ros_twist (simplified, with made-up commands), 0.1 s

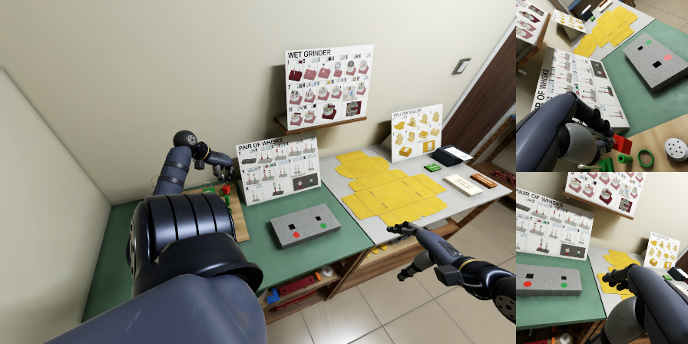R 522 111 279, -8 35 -93, 62 75 23, 96, tips 15 -12 123, 21 106 124, 4 106 125, -13 107 122, -28 104 102. L 245 626 232, 0 0 -100, -100 8 0, 0, tips 16 -37 124, 24 -50 125, 7 -52 126, -10 -41 59, -22 -41 54. Base. Head 61 42. Camera 91 74 770, 36 65 -67, 88 -48 0

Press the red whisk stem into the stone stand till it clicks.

right_twist: {linear: {x: 0.000, y: 0.000, z: 0.000}, angular: {x: 0.00, y: 0.00, z: 0.00}}
right_gripper: {position: 0.096}
right_thumb: {thumb_x: 0.000, thumb_y: 0.000, thumb_z: 0.000}
right_index: {index_x: 0.000, index_y: 0.000, index_z: 0.000}
right_middle: {middle_x: 0.000, middle_y: 0.000, middle_z: 0.000}
right_ring: {ring_x: 0.000, ring_y: 0.000, ring_z: 0.000}
right_little: {little_x: 0.000, little_y: 0.000, little_z: 0.000}
left_twist: {linear: {x: 0.155, y: -0.172, z: 0.007}, angular: {x: 0.02, y: -0.02, z: -0.63}}
left_gripper: {position: 0.000}
left_thumb: {thumb_x: 0.000, thumb_y: 0.000, thumb_z: 0.000}
left_index: {index_x: 0.000, index_y: 0.000, index_z: 0.000}
left_middle: {middle_x: 0.000, middle_y: 0.000, middle_z: 0.000}
left_ring: {ring_x: 0.000, ring_y: 0.000, ring_z: 0.000}
left_little: {little_x: 0.000, little_y: 0.000, little_z: 0.000}
cmd_vel: {linear: {x: 0.000, y: 0.000}, angular: {z: 0.00}}
head: {pan: 0.00, tilt: 0.00}
